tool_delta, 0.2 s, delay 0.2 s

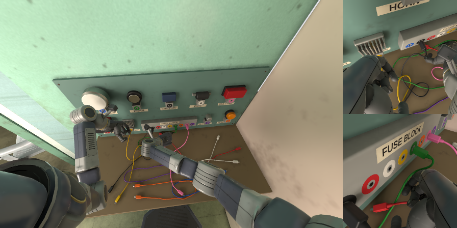R -52 730 422, -19 85 48, 91 -2 40, 24, tips 16 20 106, 16 74 107, 7 44 74, -10 40 66, -22 39 60. L -223 574 326, 52 74 -42, 3 -50 -86, 25, tips 16 -19 106, 17 -75 108, 6 -43 74, -10 -41 66, -22 -39 60. Base. Camera 757, 0 76 65, 100 0 0

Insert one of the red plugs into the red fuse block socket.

R509505510500500500500t500499501i499500500m500500500r500500500l500501500 L500500500500500500501t500500500i500499500m500500500r500500500l500500500 B500500500
